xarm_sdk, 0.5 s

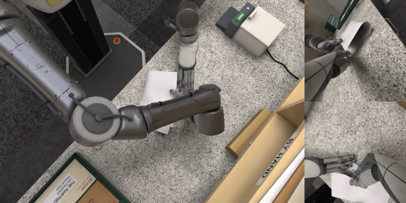R 526 -1 56, -92 1 -38, 38 19 -91, 0, tips 17 40 136, 18 56 136, 7 47 74, -11 45 66. L 496 139 4, 28 24 -93, -46 88 9, 39, tips 30 -105 101, 29 -154 105, 5 -165 110, -19 -156 106. Camera 623 -233 953, -15 17 -97, 75 66 -1
right.set_servo_cartesian([525.6, -0.8, 56.1, -113.0, -10.5, 93.8])
right.set_gripper_position(0)
right.move_thumb(16.7, 40.2, 136.0)
right.move_index(17.9, 55.5, 135.7)
right.move_middle(6.8, 47.4, 74.1)
right.move_ring(-10.9, 44.8, 66.2)
left.set_servo_cartesian([495.8, 138.7, 3.8, 174.3, 21.1, -154.4])
left.set_gripper_position(318)
left.move_thumb(30.5, -104.8, 100.9)
left.move_index(28.7, -154.4, 105.1)
left.move_middle(4.7, -165.2, 110.4)
left.move_ring(-18.6, -156.2, 105.7)

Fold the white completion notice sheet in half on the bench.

right.set_servo_cartesian([530.1, -2.5, 55.1, -113.0, -10.5, 93.8])
right.set_gripper_position(4)
right.move_thumb(18.1, 50.6, 133.1)
right.move_index(18.8, 49.3, 133.9)
right.move_middle(6.8, 47.4, 74.2)
right.move_ring(-10.8, 44.8, 66.3)
left.set_servo_cartesian([486.8, 140.0, -3.0, 174.4, 21.1, -154.4])
left.set_gripper_position(317)
left.move_thumb(31.1, -105.4, 100.6)
left.move_index(29.7, -154.6, 104.7)
left.move_middle(5.2, -166.0, 109.7)
left.move_ring(-18.6, -156.3, 105.6)
